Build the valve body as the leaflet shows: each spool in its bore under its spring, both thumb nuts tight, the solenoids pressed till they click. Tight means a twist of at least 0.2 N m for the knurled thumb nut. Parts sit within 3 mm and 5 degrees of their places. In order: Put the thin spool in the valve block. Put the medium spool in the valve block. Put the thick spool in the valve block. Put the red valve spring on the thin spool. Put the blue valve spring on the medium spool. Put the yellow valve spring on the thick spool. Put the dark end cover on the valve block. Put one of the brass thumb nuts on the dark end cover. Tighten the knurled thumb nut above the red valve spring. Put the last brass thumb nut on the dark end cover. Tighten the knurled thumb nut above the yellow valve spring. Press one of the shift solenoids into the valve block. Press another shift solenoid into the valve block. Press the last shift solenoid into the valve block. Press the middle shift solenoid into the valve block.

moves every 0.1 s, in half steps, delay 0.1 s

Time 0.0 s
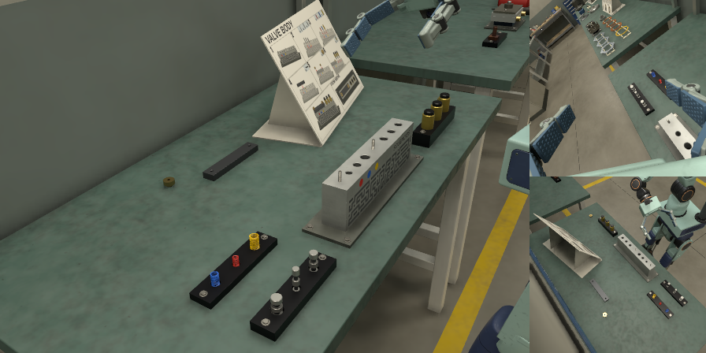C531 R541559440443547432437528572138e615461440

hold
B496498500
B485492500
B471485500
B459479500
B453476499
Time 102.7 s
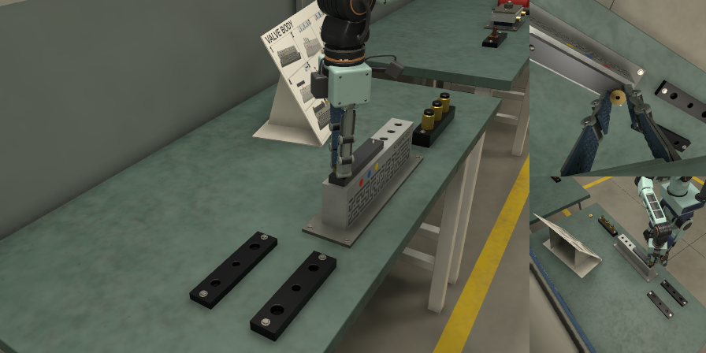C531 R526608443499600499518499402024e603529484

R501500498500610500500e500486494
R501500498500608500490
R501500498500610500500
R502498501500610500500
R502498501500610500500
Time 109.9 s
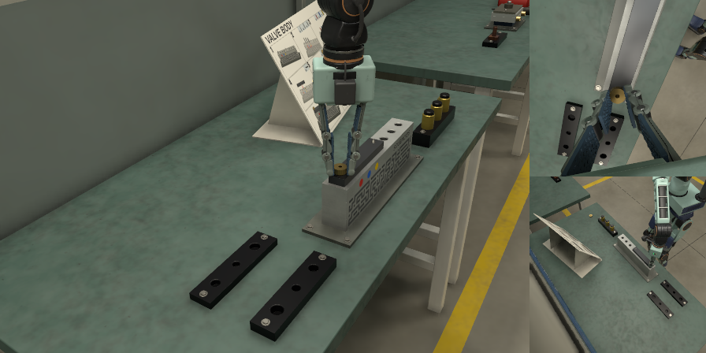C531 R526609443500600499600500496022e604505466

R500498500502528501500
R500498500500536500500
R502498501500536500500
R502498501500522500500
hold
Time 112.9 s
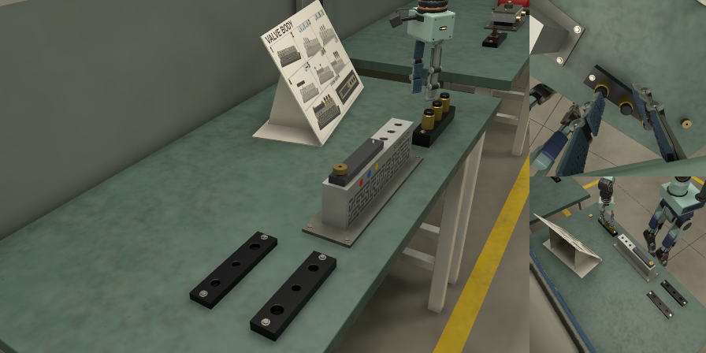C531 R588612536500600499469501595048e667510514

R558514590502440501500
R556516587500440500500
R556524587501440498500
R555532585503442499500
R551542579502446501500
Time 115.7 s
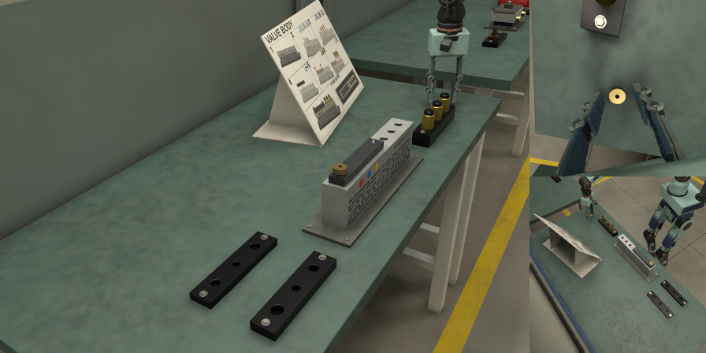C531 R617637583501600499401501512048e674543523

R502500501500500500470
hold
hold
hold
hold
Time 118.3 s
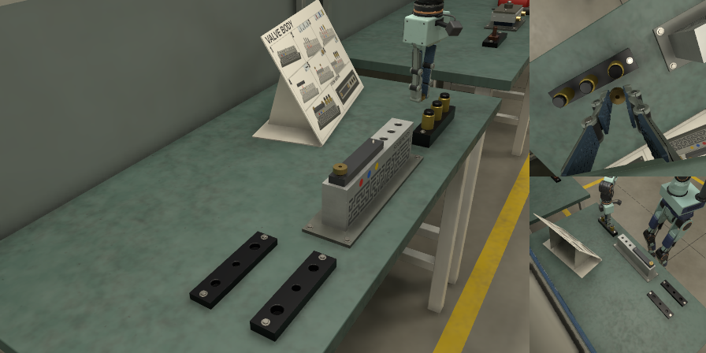C531 R584613533500600500429500429022e668522519

R444484413499456502500e453504494
R442484412500456500500e448506492
R444484411498454499500e443498487
R444484411497454501500e442498484
R444486411499456502500e441500482
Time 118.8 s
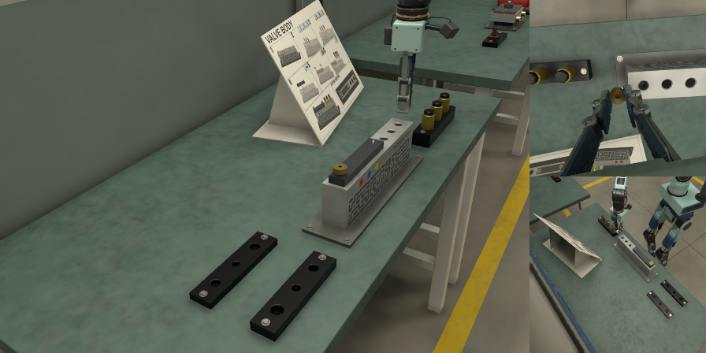C531 R570609511500600500461500408022e654522516

R444486411499456502500e435506480
R445486413499456502500
R445486413499456502500
R447488416499458502500
R458492432499466502500
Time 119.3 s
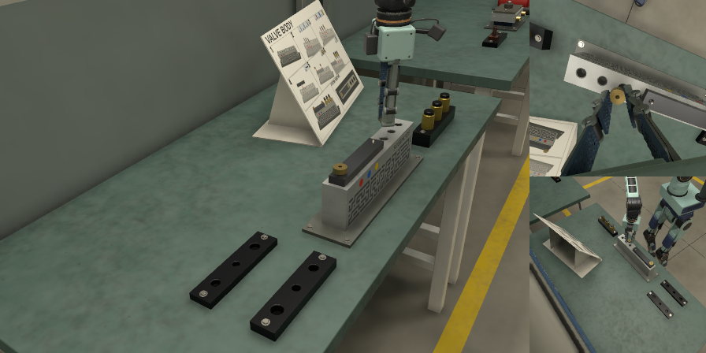C531 R553605484499600499508499400022e636523510

R470498452500476500500
R485500476500488500500
hold
hold
hold
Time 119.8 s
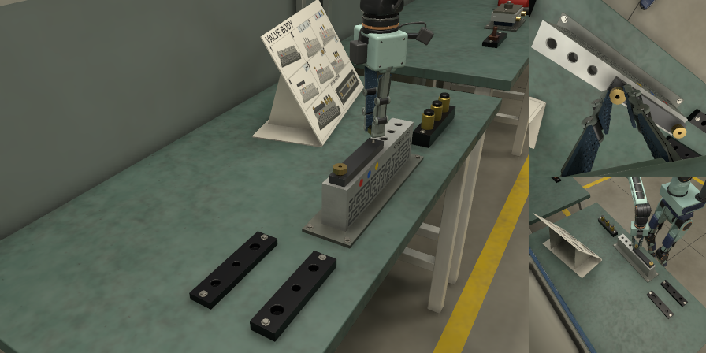C531 R546604473499600499527500404022e627523505

hold
R500504500
R500510500
R500512500
R500512500
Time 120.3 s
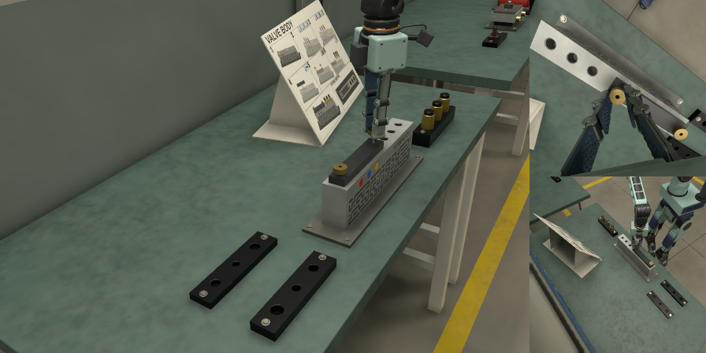C531 R546605473499600499527499404022e627524505

R500512500
R500510500
R501510498
R500500500
hold
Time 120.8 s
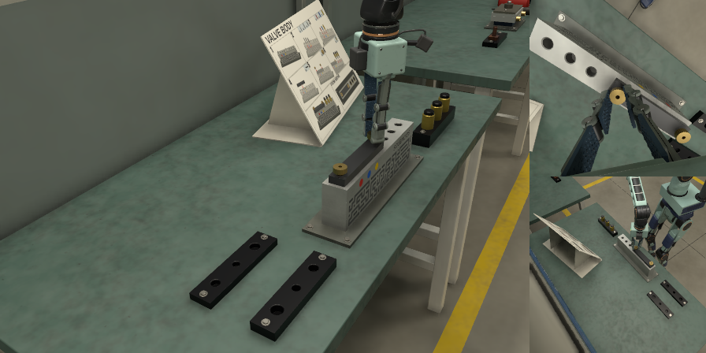C531 R546607473499600499527500404022e627525505

R500500500500500500504
hold
hold
hold
R502500501500544500500
R502500501500588500500
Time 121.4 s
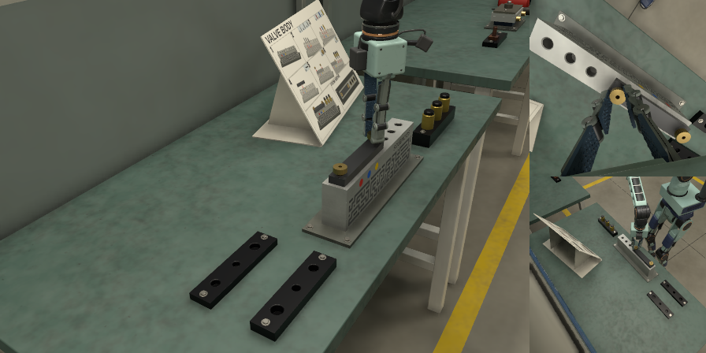C531 R546607473499600499527500404022e627525505

R502500501500604500500
R502498501500606500500
R502498501500604500500e501480492
R502498501500606500500
R502498501500606500500
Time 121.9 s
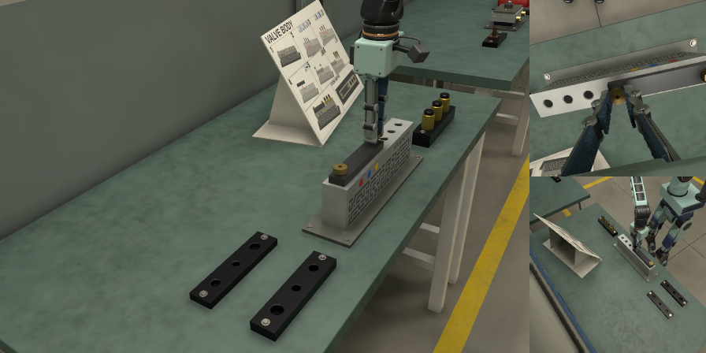C531 R546607473499600499439499421022e627519503

R500498500500604500500
R500498500500606500500
R499498502500604500500
R499498502500604500500
R499498502500604500500e499476485
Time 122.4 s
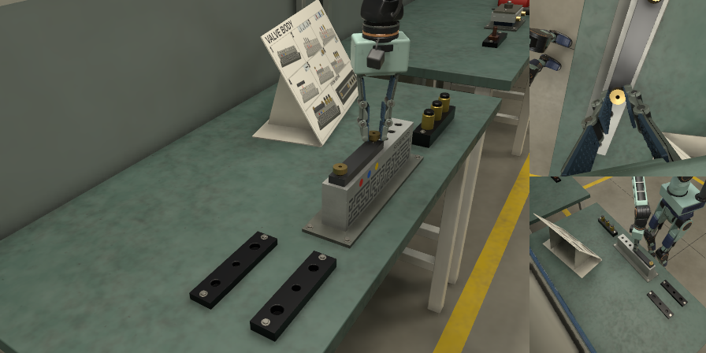C531 R546607473499600500400499501022e626512499

R499498502500608500500
R499496502500604500500
R499496502500606500500
R499496504500606500500
R499496504500606500500
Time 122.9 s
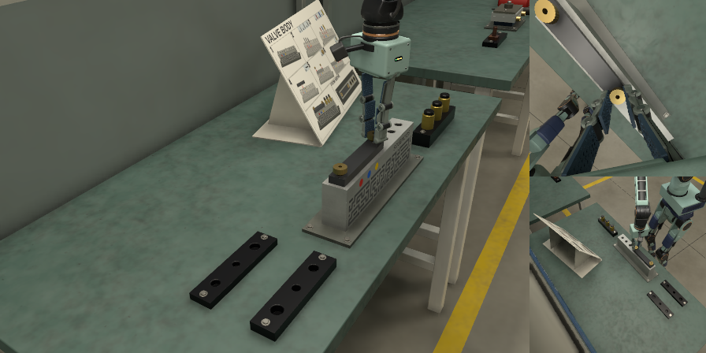C531 R547608473500600499455501589022e625505494

R499496504500606500500
R499496504499606502500
R498494506499604502500
R498494506500606500500
R496494505500604500500
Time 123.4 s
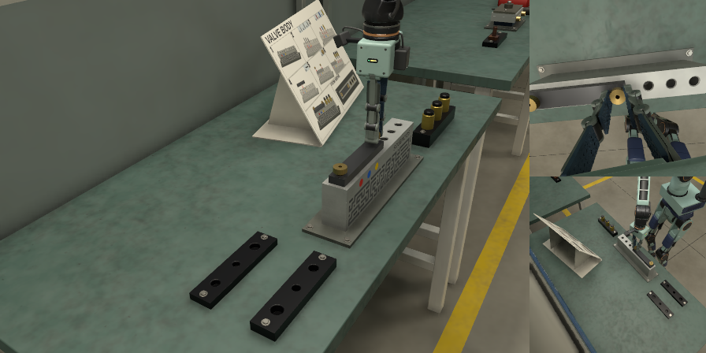C531 R547608472499600499543501590022e624498486

R496494505500606500500
R498494506502600501500
R498492506502576501500
R498492506502550501500
R497492508502538501500
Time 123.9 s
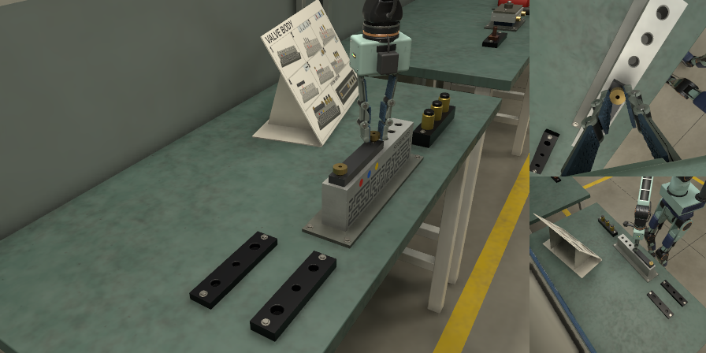C531 R547608472500600499599501512022e622493479

R497492508502536501500
R497492508502534501500e504498501
R498492506502538501500e506502508
R497492508502564501500e503498499
R497492508500592500500e500494494
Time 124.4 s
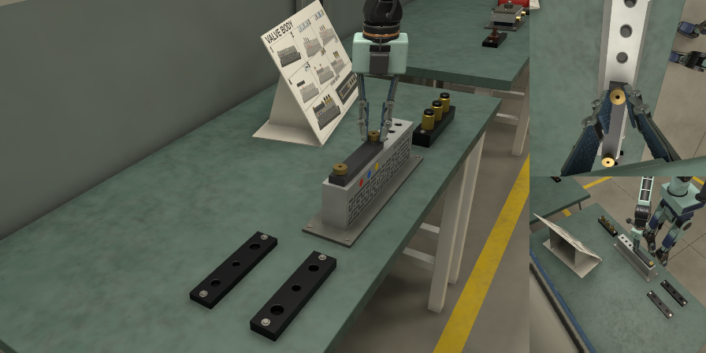C531 R547608472500600499598500480022e622492478

R497492508500604500500e497490484
R497492508500604500500
R497492508500604500500
R497492508500598500500
R495490507502562501500e494486468
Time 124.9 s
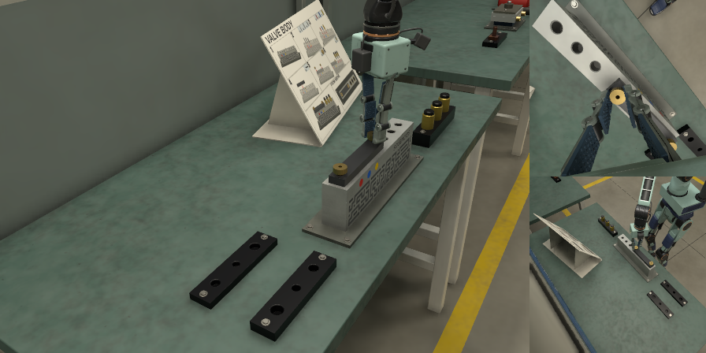C531 R547608472499600499547499412022e620490473

Re498492482
hold
R497490508501500503500
hold
hold
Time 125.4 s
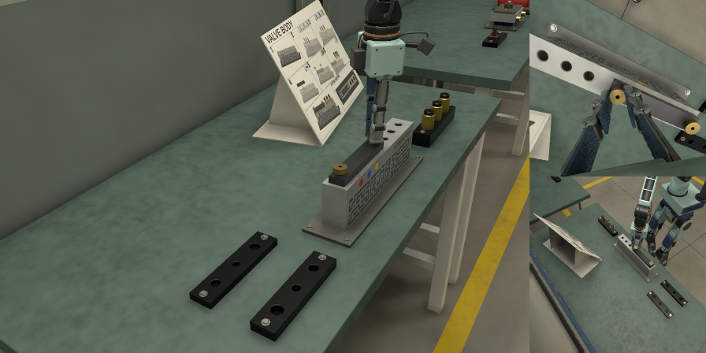C531 R547609472499600499511499401022e619488469

R496492505502454501515
R497492503502410501500
R497492503501394503500
R501494498500390500500e513516543
R503500497501392498500e512526551
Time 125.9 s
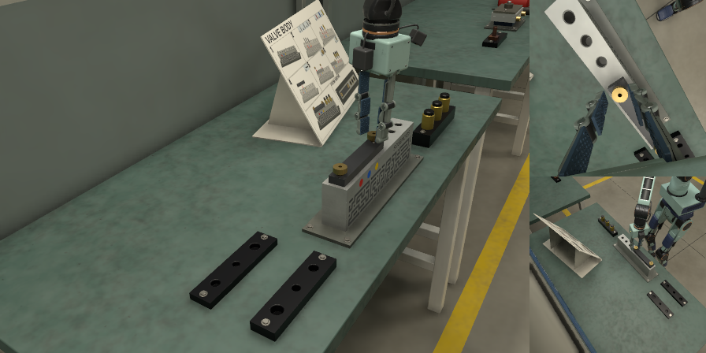C531 R546607473499600499559500420038e621490474

R500502500500396500500
R500502500500394500500
R500502500500396500500
R498502499500396500500
R500502500500396500500
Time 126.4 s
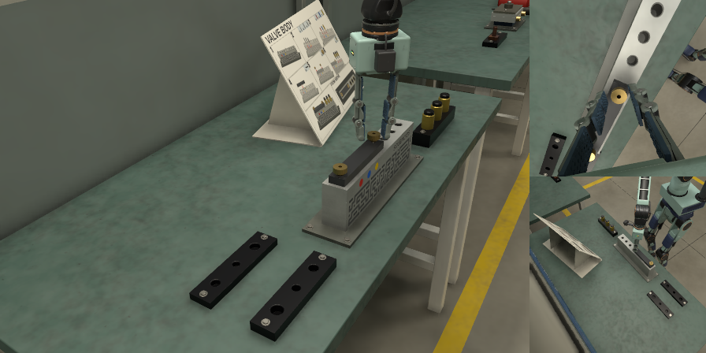C531 R546607473499600499598501519037e623496485

R502500501500396500500
R500500500500394500500
R500500500500396500500
R500500500500394500500
R499500502500394500500
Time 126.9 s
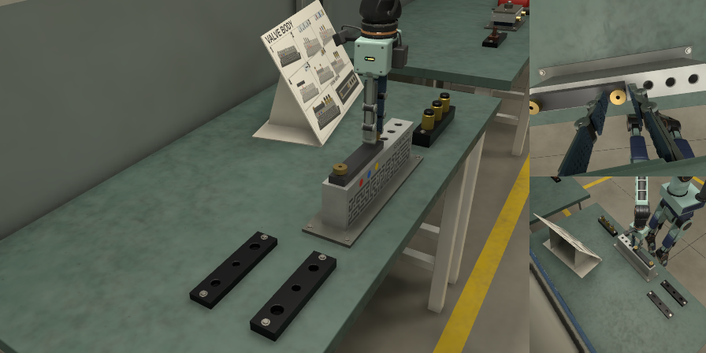C531 R546607473500600499538501593037e625503492

R500502500500394500500
R500502500500396500500
R500500500500394500500
R500500500500394500500
R499500502500398500500
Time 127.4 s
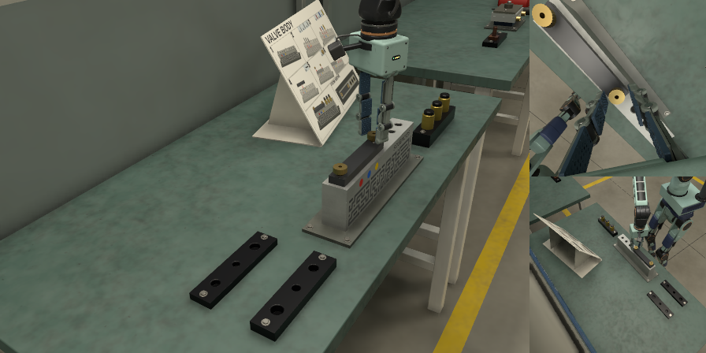C531 R546607473500600499441501581037e625510497

R500500500500394500500
R500500500500396500500
R500500500500394500500
R502502501498394499500
R500500500498394499500
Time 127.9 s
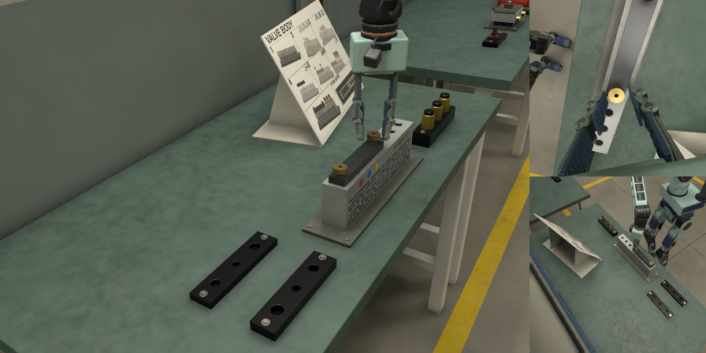C531 R546607473500600500400500493037e626516501

R500500500500396500500
R500500500500396500500e502526511
R500502500500396500500
R500500500500394500500
R500500500500396500500e504534514
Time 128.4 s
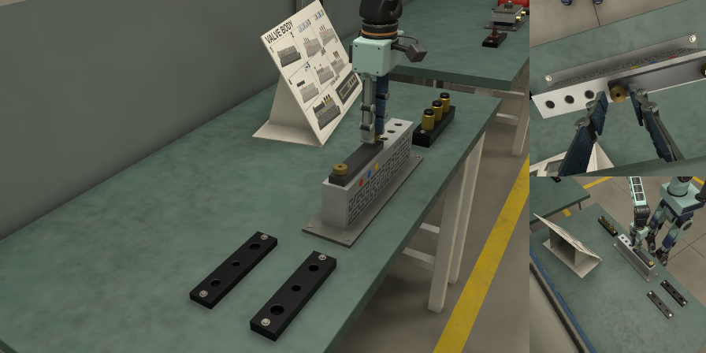C531 R546607474499600500452499412037e627523505

R500500500500396500500
R500502500500408500480
R501500498500482500500
R501500498500562500500e499494497
R500500500500598500500
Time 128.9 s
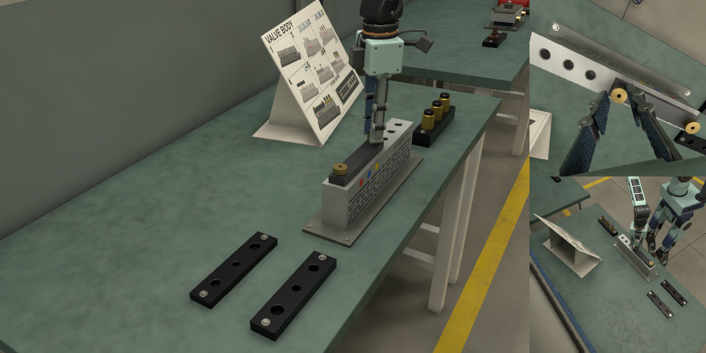C531 R546607474499600499512499401031e627528507

R499500504500604500500
R499500504501608498500
R499500504501606498500e496484492
R499498504502606501490
R499498504502606501500
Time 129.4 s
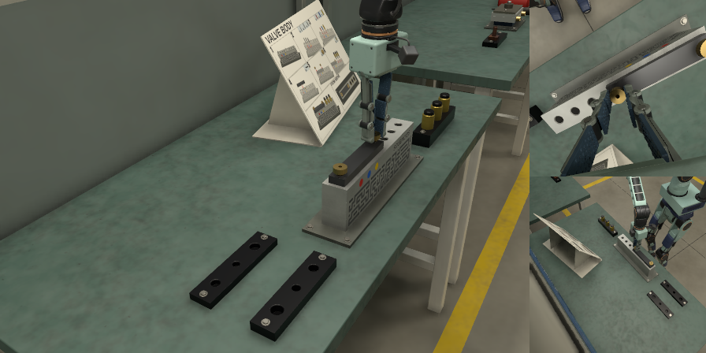C531 R546607473500600499419499441024e627524505

R499498504503606499500
R499498504503606499500e496478488
R497498503503604499500
R497498503501606498500
R497498503501606498500
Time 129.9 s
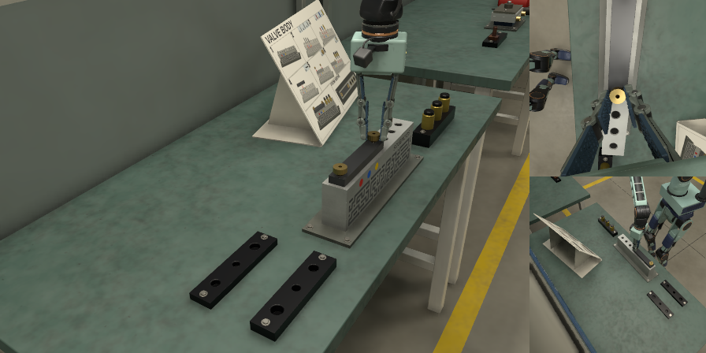C531 R546607473500600499406500535024e626518502

R497498501500606500500
R497498501502608501500e499476485
R497498501500608500500
R497496503500606500500
R497496501500606500500
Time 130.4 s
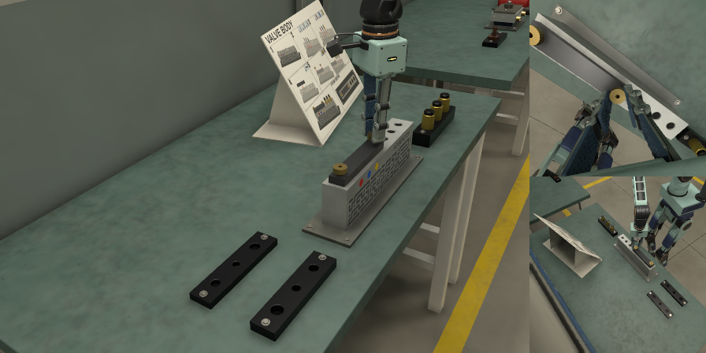C531 R547607473500600498479501598024e626511498

R497496501500608500500
R497496501500604500500
R497496501502606501500
R497496501502604501500
R497496503500606500500
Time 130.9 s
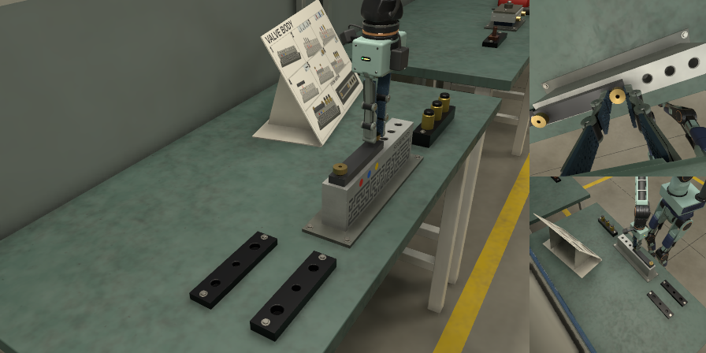C531 R547607472500600498571502571024e625503492

R497494503500606500500e495476477
R497494501500604500500
R497494501500602500500
R497494501503604499500
R497494501501604498500
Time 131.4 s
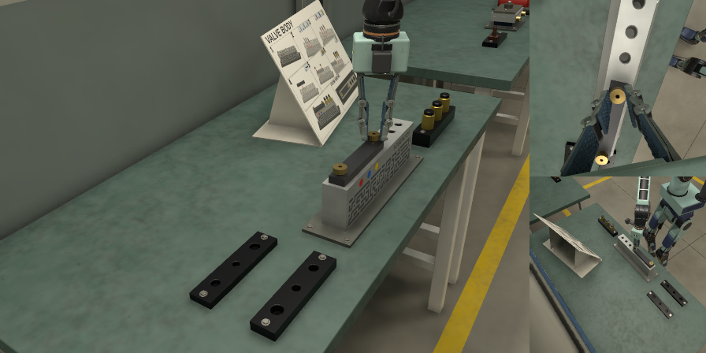C531 R547608472499600498599501489024e624497485

R497492501500606500500
R497492501500606500500
R497492501500604500500
R497492501500596500500
R497492501500558500500
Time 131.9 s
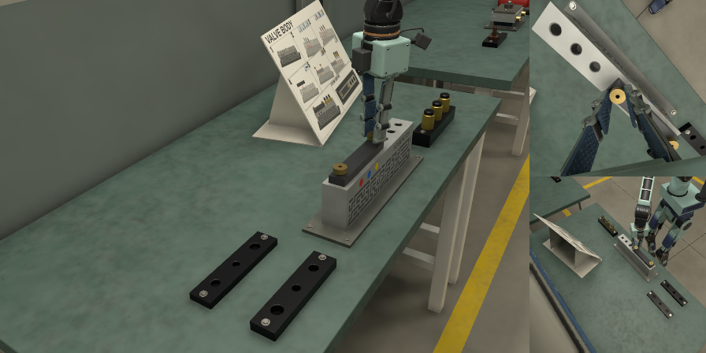C531 R547608472499600499536499407024e621491476

R497492501500520500500
hold
hold
R498492499499456502513
R499492497499410502500
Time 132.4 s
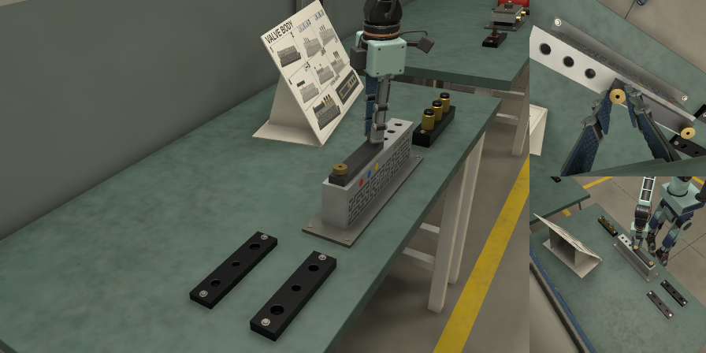C531 R547608472499600499524499403024e620490473

R499494497500396500500
R503502499501394498500
R502504501500394500500
R500502500500396500500
R500502500500396500500
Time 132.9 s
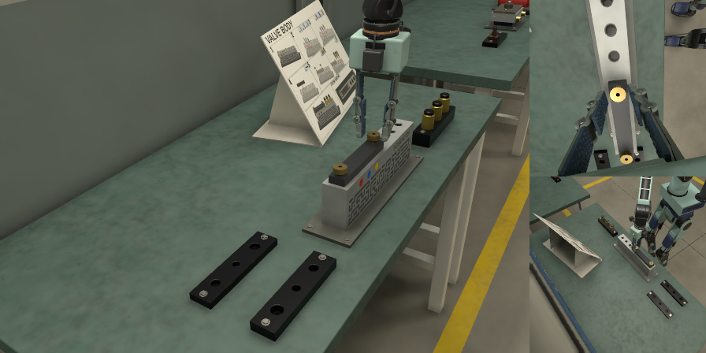C531 R547607472499600499594500466037e623494481

R500502500500396500500
R502502501500396500500
R500500500500396500500
R500500500500398500500
R500502500500396500500e505532529
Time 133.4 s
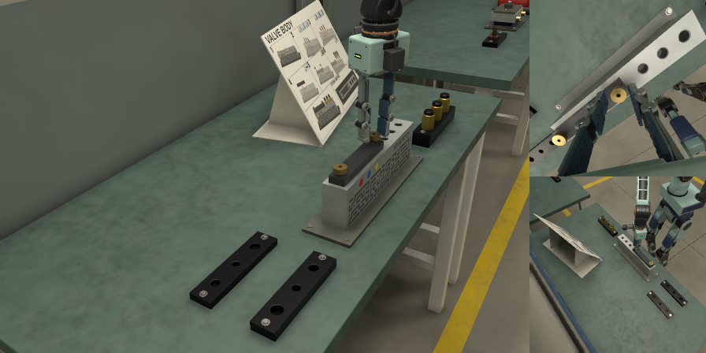C531 R546607472500600498580501560037e624500489

R500502500500398500500
R500502500500394500500
R500500500500394500500
R500502500500396500500
R500502500500396500500
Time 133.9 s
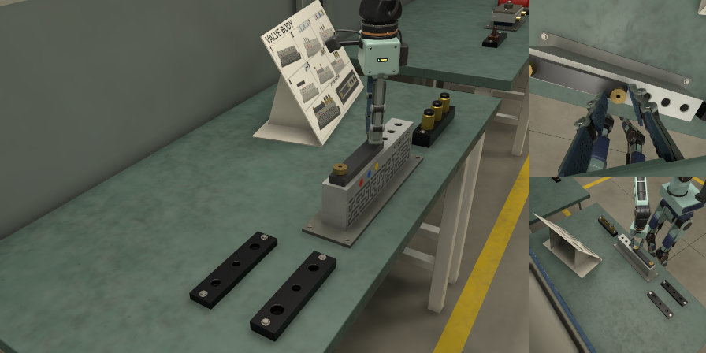C531 R546607472500600499503501600037e625508496

R500500500500396500500
R500500500500398500500
R500502500500396500500e504530518
R500502500498398499500
R500500500498396499500
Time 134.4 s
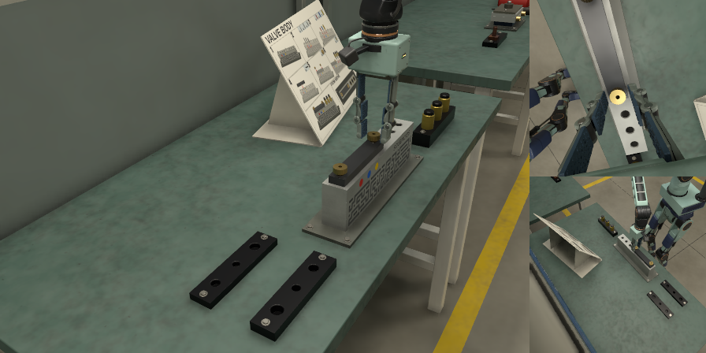C531 R546607473500600500418500557037e626515500

R500500500500396500500
R502502501500394500500
R500500500500398500500
R500500500500398500500e500526511
R500500500500398500500
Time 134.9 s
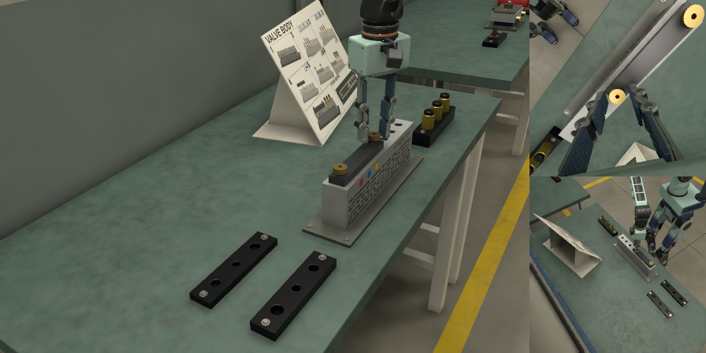C531 R546607473499600500407499462037e627521504

R500502500500396500500
R500500500500396500500
R500500500500398500500
R500502500500396500500e499526508
R500500500500410500481
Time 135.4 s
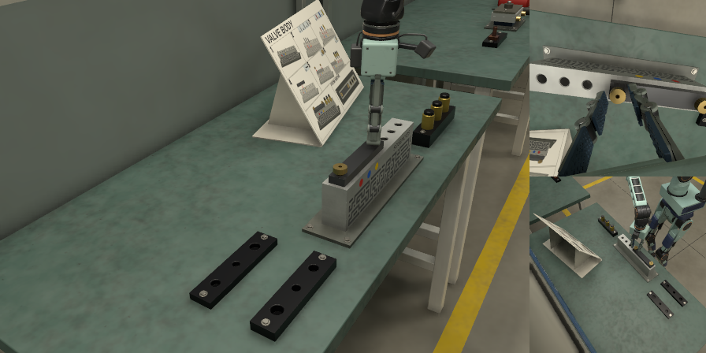C531 R546607473499600500491500400037e627526506

R500500500500488500500
R500500500500568500500
R500500500501602498500
R500500500501610498500e496484492
R500500500500612500500
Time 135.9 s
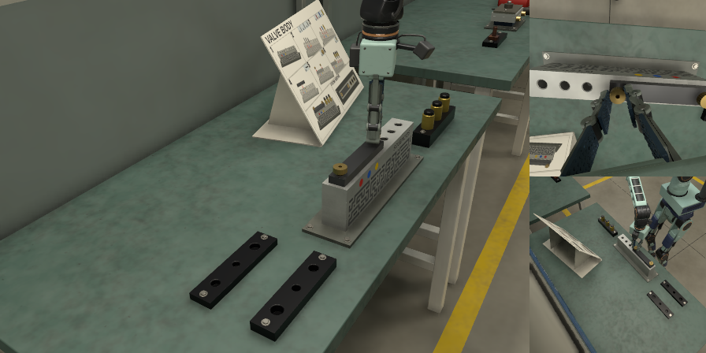C531 R546607473499600500462500407024e627526506

R500500500500610500500
R500500500502608501490
R500500500502610501500e499478491
R498500499500608500500
R498498499500610500500
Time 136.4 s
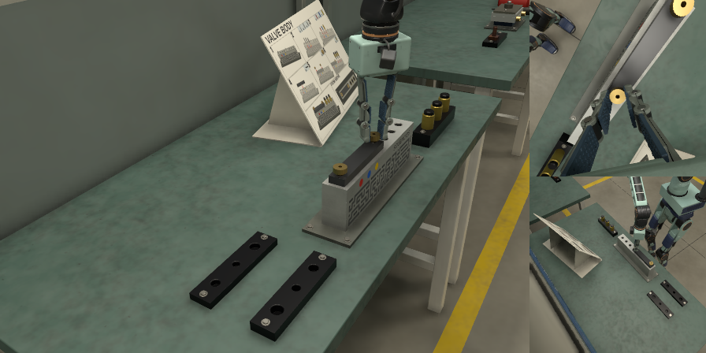C531 R546607473499600500401499486023e627521504

R499498497500610500500
R499498497500610500500
R499498497501608498500e496480486
R498498499501608498500
R498498499500610500500
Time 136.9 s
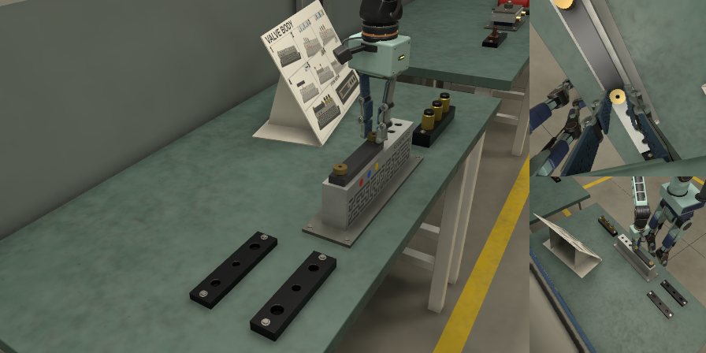C531 R546607473500600499438501579023e626514500

R498498499500610500500
R499498497500608500500
R499498497500610500500
R499496497500610500500
R499496497500610500500e497474478
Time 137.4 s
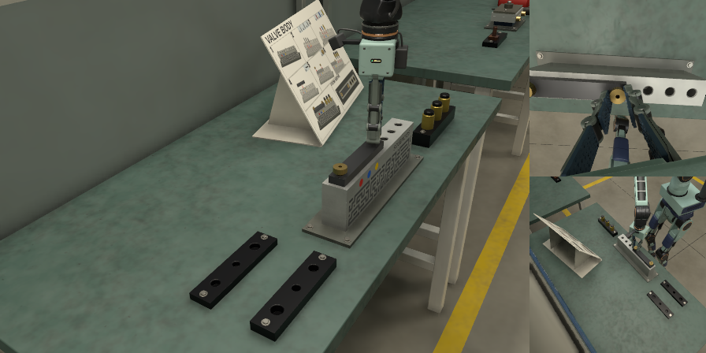C531 R547608473500600499538501593023e625507495

R499496497500608500500
R499496497500610500500
R499496497500610500500
R499494497500608500500
R499494497500608500500
